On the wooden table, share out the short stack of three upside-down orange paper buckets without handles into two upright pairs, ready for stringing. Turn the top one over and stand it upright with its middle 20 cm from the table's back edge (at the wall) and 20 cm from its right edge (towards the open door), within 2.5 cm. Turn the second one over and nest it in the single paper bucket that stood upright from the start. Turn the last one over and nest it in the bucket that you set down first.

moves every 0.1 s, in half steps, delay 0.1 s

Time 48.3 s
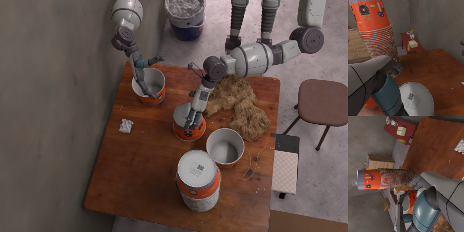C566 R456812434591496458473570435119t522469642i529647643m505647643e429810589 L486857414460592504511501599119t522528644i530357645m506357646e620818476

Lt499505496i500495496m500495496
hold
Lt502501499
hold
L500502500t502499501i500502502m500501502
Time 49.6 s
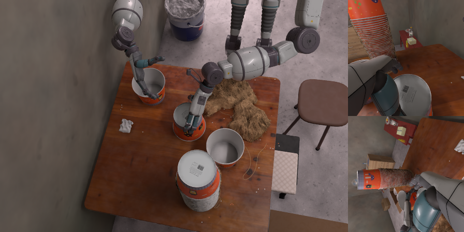C566 R456812434591496458473570435119t522469642i529647643m505647643e428811589 L484871415460592504511500599119t521529642i530354643m506352643e617823480

L500524500
L500516500
hold
hold
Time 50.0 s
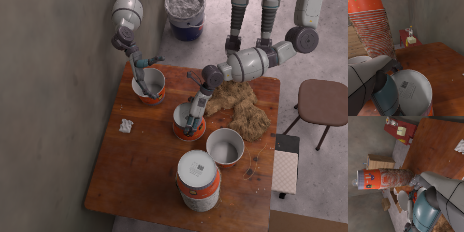C566 R456812434591496458473570435119t522469642i529647643m505647643e429810589 L484875415460592504511500599119t522530642i530353643m506352643e617824481

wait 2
Lt497498502i501502502m500502502
Lt498493504i501506503m500504502
Lt498492505i502506503m499506502
Lt496495503i501506503m499506502
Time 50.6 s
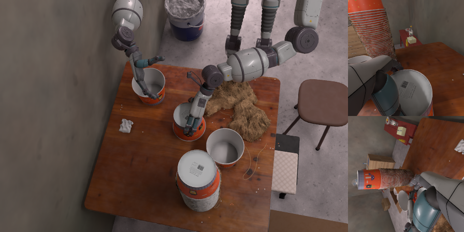C566 R456811434591496458473570435119t522469642i529647643m505647643e429810589 L484874415460591504511500599119t519526644i531357645m506355645e617824481

Lt496493503i500506502m500506501
Lt494493502i500506502m500506501
Lt491493502i500506502m500505501
Lt489491502i500506502m500504502
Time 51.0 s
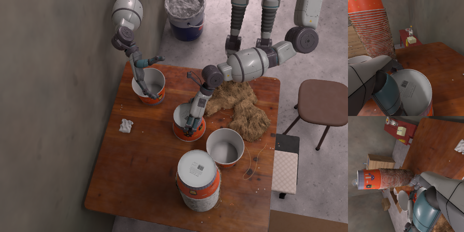C566 R456811434591496458473570435119t522469642i529647643m505647643e429810589 L484874415460592504511500599119t514519648i531363647m505362647e617824481

Lt492491502
Lt497491502m500504501
Lt502493502m500505501
Lt504494502
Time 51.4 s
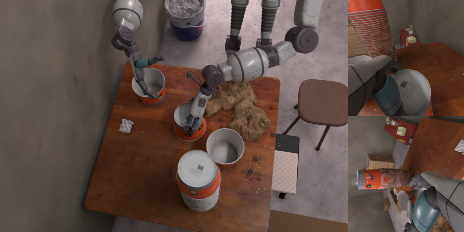C566 R456811434591496458473570435119t522469642i529647643m505647643e429810589 L484874415460592505511500599119t506516648i532364648m505364648e617824481

Li499504501
Rt500503502i500495503m500497502 L500496500
Rt500507504i500492506m500494505 L500484500
Rt500510506i500489507m500491507 L500466500
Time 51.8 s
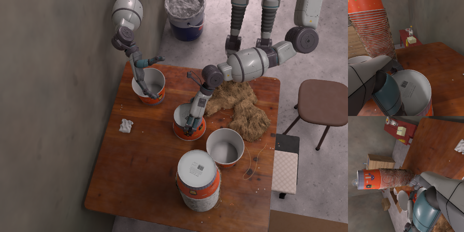C566 R456812434591496458473570435119t522472643i529643645m506645645e429810589 L484873415460592504511500599119t509515648i531366648m505365648e617824481

Rt500510506i500488507m500489507 L501444498501500503500
Ri500488506m500489507 L508432497504498506500e519484485
Ri500489505m500489505 L517428493506498514500e532488485
Rt500504503i500489503m500489503 L526436488510496521500e544500493
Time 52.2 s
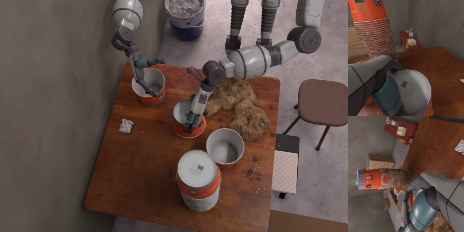C566 R456811434591496458473570434119t521481649i529631653m506633653e429810589 L485862414457590505510499600119t509514649i531366648m505366648e619822479

Rt500506503i500491501m500488501 L537450485513494529500e554512504
Rt500509504i501491500m500489500 L539458484515494532500
Rt500511503i501492500m500489500 L543462481515492537500
Rt500511502i500490500m500489500 L543464481515492537500
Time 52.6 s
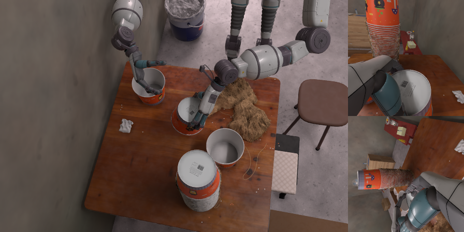C566 R456811434591496458473570434110t521488652i530618655m506619655e429810589 L491851411440579510507492599119t509513649i531366648m505366648e629823479

Rt500511501i500490500m500489500 L542466483515492537500
Rt500509500i500490500m500489500 L541462480515492537500
Ri500490500m500489500 L542466483515492537500e548518520
R506498496t500503498i500489500m500489500 L542468483515494537500
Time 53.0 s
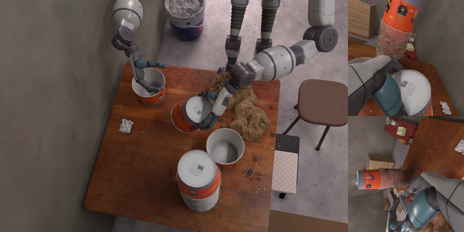C566 R456812434591496458473570435081t522502654i530604655m506603655e429810589 L500843407419558514504481598119t509512649i531366648m505366648e642829484

R514494494t500505499i500489500m500489500 L542466483514494536500i500504501m500503501
R524490487t500508500i500489500m500489500 L540466482515492537500
R534486481t500510500i500493500m500494500 L540466482516492535500i500504501m500503501
R543480477t500511500i500494500m500495500 L539466484516492535500
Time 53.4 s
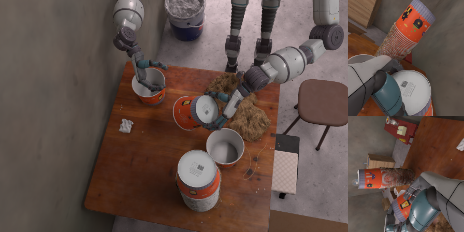C566 R461810431591496458473570434060t521510653i530591655m506591655e429811586 L507834404407535515505472596119t509512649i531367648m505367649e649832489

R548480475t500511500i500496500m500496500 L539466484515492537500m500503500
R550480476t500511500 L539470484515492537500
R550478476t500512500 L539466484515492537500
R549476473t500501500i500498500m500499500 L537464485515492537500e522512520
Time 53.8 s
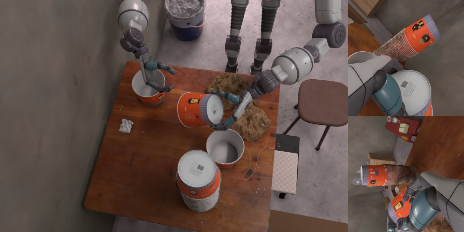C566 R470805426591496458473570435043t522523653i530587655m506587655e429811581 L515826400401509512507463593119t509512649i531368649m505368649e654836494

R549480473t500503499i500496499m500498499 L537468485514492536500
R551480474t500502500i500500499m500500499 L538468483514492536500
R548478475t500506500i500501500m500501500 L538468486515492537500
R547480477t500501500m500501500 L536468486514492534500
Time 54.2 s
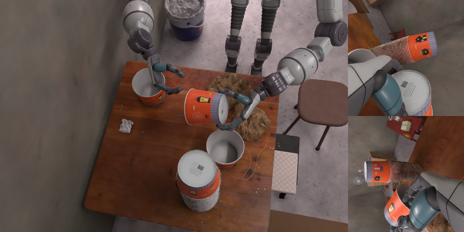C566 R481801421591496458473571435039t522527653i530585654m506586654e431812574 L522818397402483506512456589119t509512649i531368649m505368648e658838498

R542482478t500503499i500498500m500499500 L530472488514494531500
R533486483t500501500i500501500m500500501 L523476489510496525500
R521490488t500503500i500499500m500500501 L514486494507496517500
R512496495t500506500i500497500m500499500 L506492496
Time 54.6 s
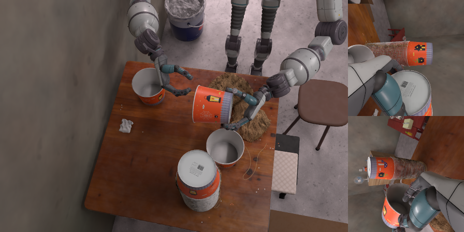C566 R487798417591496458472571435037t522529653i530586654m506586655e432812569 L528813394406466500517452586119t509512649i531368649m505368648e658840501

R505498498t499500500i500501500m500500499 L502496501
L501498498501500503500
Rm500501500 L500500500
Rt500499500i500501500 L500502500500500500500
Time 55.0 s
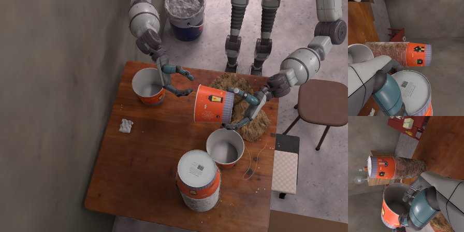C566 R488798417591496458473571435036t521530653i530586655m506586654e432812568 L528812394407464499518452586119t509512649i531368649m505368648e658841501

hold
hold
R505500498
R513500495
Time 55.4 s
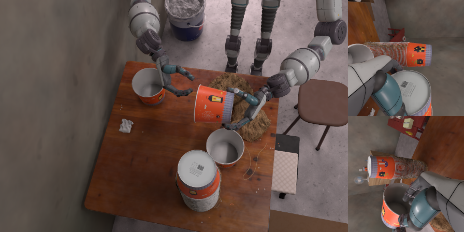C566 R488798417591496458472570435037t521530653i530587655m506587654e433812568 L528812394406465499518452586119t509512649i531368649m505368648e658841501

R528500489
R538500487500502500500
R543500486
R540500486
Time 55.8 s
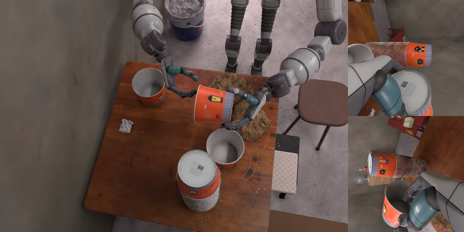C566 R495798414590496457472570435037t521530653i530587655m506587654e435814565 L528812394406465499518452586119t509512649i531368649m505368648e658841501

R530500488499502497500
R521502493
R510502498e500496496
Re496492498
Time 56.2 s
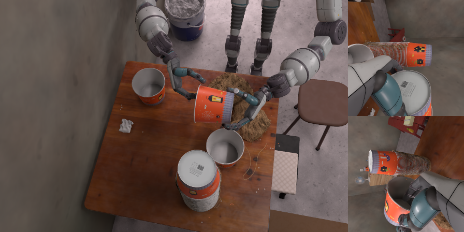C566 R500798413590495457472571435037t521530653i530587655m506587654e436815563 L528812394406465499518452586119t509512649i531368649m505368648e658841501

R500498500
R500502500
hold
Rt499504502i501496501m499496501
Rt501513497i502492498m500492497
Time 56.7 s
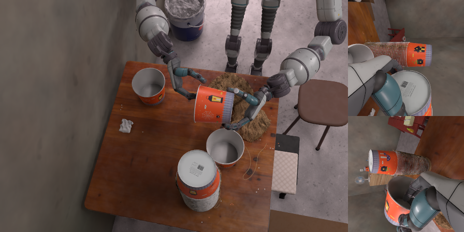C566 R500798413590495456472571435037t521530653i530587655m506587654e436815563 L528812394406465499518452586119t509512649i531368649m505368648e658841501

Rt502514497m500492497
Rt502514497i500492498m501492497
Rt502511498i499492498m500493497
Rt502510498i499492498m500493497
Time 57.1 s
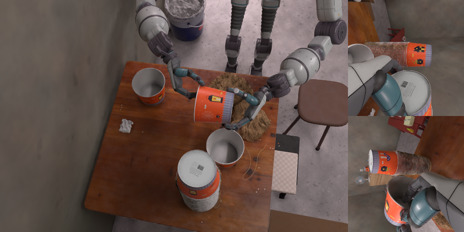C566 R500798413590495456472570435012t523545651i531577653m506577652e436815563 L528812394406465499518452586119t509512649i531368649m505368648e658840501

Rt501512496i500492497m500493496 Li500503501
Rt501513495i500493497m501493496 Lm500503501
Rt500513495i500493497m501493496 Li500504501
Ri499493497m501493496
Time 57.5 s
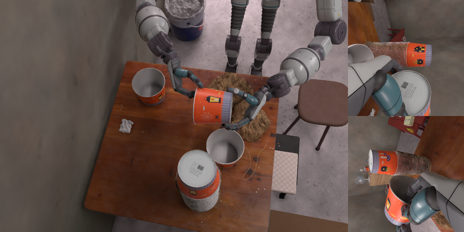C566 R500798413590495456472570435000t524553649i531570650m506571648e436815563 L528812394406465499517452586119t509512649i531369649m505368648e658841501

Rm500493496
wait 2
Lt500499500i500503500m500502500
Lt500499500i500501500m500501500
Lt500500499i500501500m500501500
L502498501i500501500m500501500
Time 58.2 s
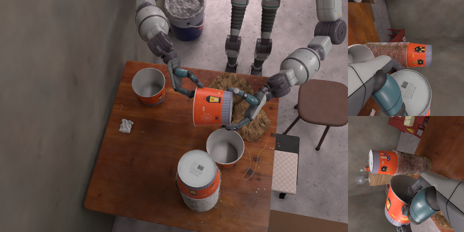C566 R500798413590495456472570435000t523554649i530568650m506568647e436815563 L528812394406465499517452586119t509514649i531366648m505365648e658841501

R500500500502500501500 L504498500t500501500i500501500m500501500
R499502502501500503500 L509498500t500501499i500500499m500500499
R492502507503502508500 L524498496t499505497i499495496m500496496
R484506514506502514500 L542500492t506511495i499486492m501489494
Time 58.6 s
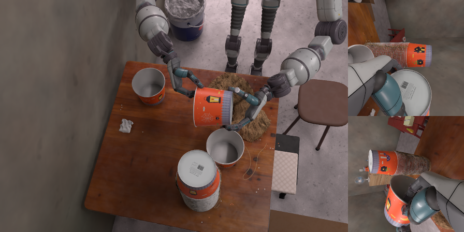C566 R500798413590496456472570435000t523554649i530569650m506569647e436814563 L529812394406465499517452586119t509517648i532365647m505363647e659840501

R475506523509504522500 L565498490t510516493i498484491m501486493
R471512530513506529500i500494498 L577496489t514511496i499490495m501491497
R466512537513508533500 L579490494t507505498i500497499m500498500e556490512
R462512537514510536500m500496498 L572484500t503500499i500501502m500502503e554488513
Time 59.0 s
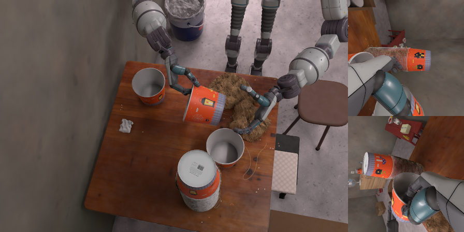C566 R494801418587514453457569441000t523553649i530570651m506567646e429806567 L543812392406465499517452586119t520532643i530349638m506350640e670838503

R462514537514510536500 L561480508t497499499i500502502
R462514537514508536500 L552478512t500499500i500502502
R463516538515508537500 L549478513i500502502
R463514535515508537500 L549478513i500502502
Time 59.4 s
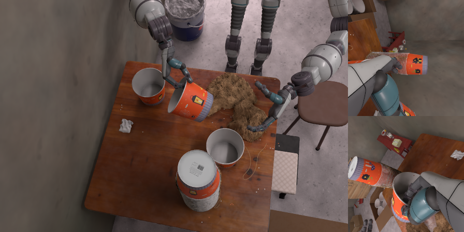C566 R486805425577539450438561451000t523553649i531571651m506567646e423797571 L555808393406465499517452586119t520531642i530351640m506352643e680836506

R465514534514508536500 L546476511i500502502
R467516535514508536500 L543480512
R466516537515510537500 L533484510
R467516535515510537500 L525486508
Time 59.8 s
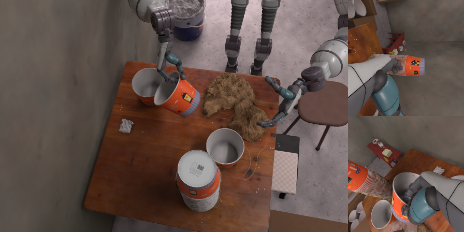C566 R478810433561562451421547461000t523553649i531571651m506567646e420792573 L564804396406465499517452586119t521531642i530353642m506352643e687834509

R465518534515508537500 L514492503
R465518534515508537500
R465518534515508537500e495484493 L500500500
R468518533514508536500e496486489
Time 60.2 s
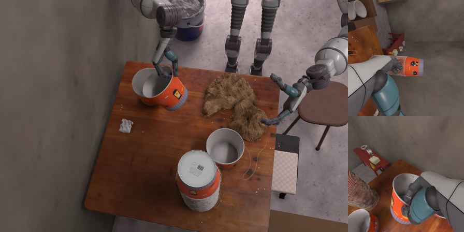C566 R470814441540580455409529470000t523553649i531571651m506567646e419788572 L567802396406465499518452586119t521531642i530353643m506352643e688833510

R468518533514510536500
R470520534515510537500
R470520534515510537500
R468524533516508535500
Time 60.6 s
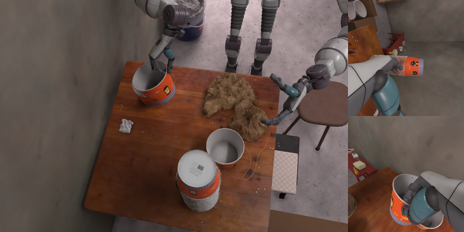C566 R463817447519590460403510478000t523553649i531571651m506567646e419787571 L567802397406465499518452586119t521531642i530353643m506352643e688834510

R468524533516508535500 L500502500
R470524534514508534500
R478528540514508531500
R485534544510506525500
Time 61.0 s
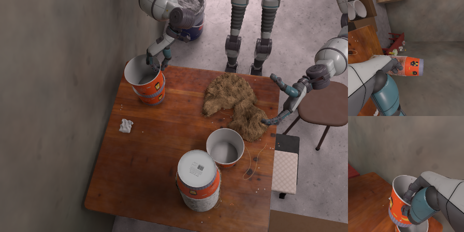C566 R454822455491595470402486484000t523553649i531571651m506568646e420788569 L567802396406465499518452586119t521531642i530353643m506352643e688834510

R493538546507504517500e496500516
R500538545504502509500e496496521
R505530536503502504500
R504520524
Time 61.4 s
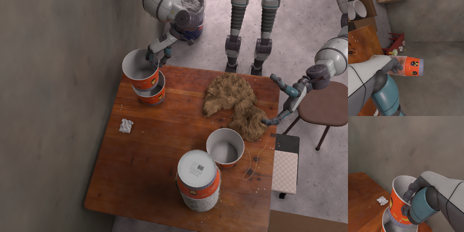C566 R452829464481595474404477486000t523553649i531571651m506568646e419788572 L567802396406465499518452586119t521531642i530353643m506352643e688834510

R503512513
hold
hold
hold
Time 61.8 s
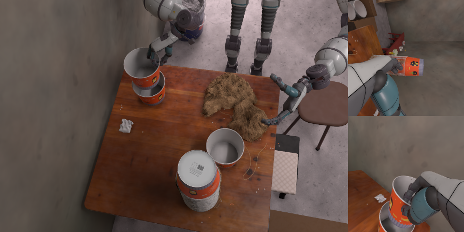C566 R453832467480595475404476486000t523553649i531571651m506568646e419788574 L567802396406465499518452586119t521531642i530353643m506352643e688834510

R502504496
R503510495
R504526491501500498500
R504542491502500496500
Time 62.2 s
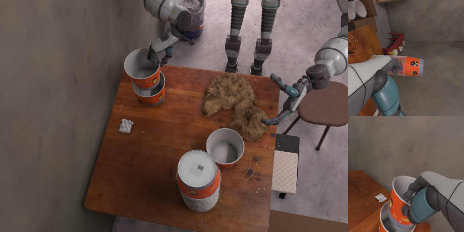C566 R453834466481595475404477486000t523553649i531571651m506568646e420790574 L567802397406465499518452586119t521531642i530353643m506352643e688834510

R504564491500498496500
R504578493e509522504
R503590499501498498500e509524504
R502590501500498500500
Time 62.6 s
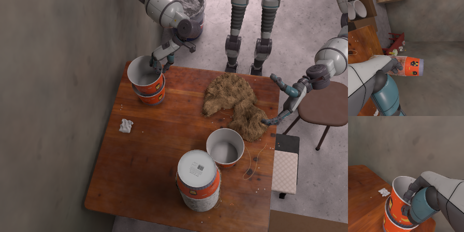C566 R454849465483595475403479485000t523553649i531571651m506568646e422794574 L567802397406465499518452586119t521531642i530353643m506352643e688833510

R501584503
R501570503
R501550503498498499500
R499536502
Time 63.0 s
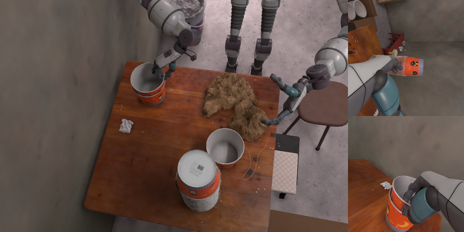C566 R454864465484595475403479484000t523553649i531571651m506568646e424800575 L567802396406465499518452586119t521531642i530353643m506352643e688834510

R500520500
R500512500
R500506500
hold
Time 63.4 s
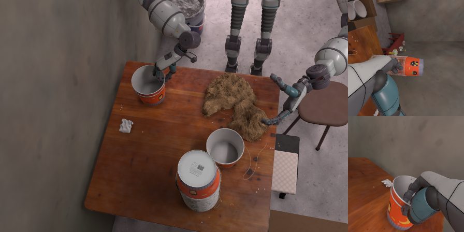C566 R454867465484595475404480484000t523553649i531571651m506568646e424801576 L567802397406465499518452586119t521531642i530353643m506352643e688834510

hold
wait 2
Rt498494500i499504500m500504500
Rt499491502m501504500
Rt499489503
